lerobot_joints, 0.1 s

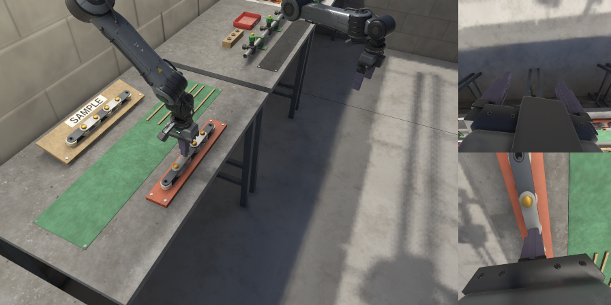R joints 1 78 -59 104 -35 -24 -7, 201 -451 921, -1 0 -100, -96 -27 1, 0. L joints 17 -2 -7 84 0 -101 7, 526 186 1040, 0 0 -100, 0 -100 0, 94. Torso joints 684. Base. Camera 831 -975 1726, -45 54 -71, 76 65 2
{"right_j1.pos": 1.1, "right_j2.pos": 77.6, "right_j3.pos": -59.2, "right_j4.pos": 103.7, "right_j5.pos": -34.8, "right_j6.pos": -23.8, "right_j7.pos": -7.2, "right_grip.pos": 0, "left_j1.pos": 16.9, "left_j2.pos": -2.1, "left_j3.pos": -6.8, "left_j4.pos": 83.9, "left_j5.pos": 0.0, "left_j6.pos": -100.9, "left_j7.pos": 7.1, "left_grip.pos": 100, "t1.pos": 683.9, "forward.pos": 0.0, "left.pos": 0.0, "turn_left.pos": 0.0}

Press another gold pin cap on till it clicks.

{"right_j1.pos": 1.2, "right_j2.pos": 79.3, "right_j3.pos": -58.7, "right_j4.pos": 103.8, "right_j5.pos": -35.1, "right_j6.pos": -22.3, "right_j7.pos": -7.1, "right_grip.pos": 0, "left_j1.pos": 16.9, "left_j2.pos": -2.1, "left_j3.pos": -6.8, "left_j4.pos": 83.9, "left_j5.pos": 0.0, "left_j6.pos": -100.9, "left_j7.pos": 7.1, "left_grip.pos": 100, "t1.pos": 684.1, "forward.pos": 0.1, "left.pos": 0.1, "turn_left.pos": 0.0}
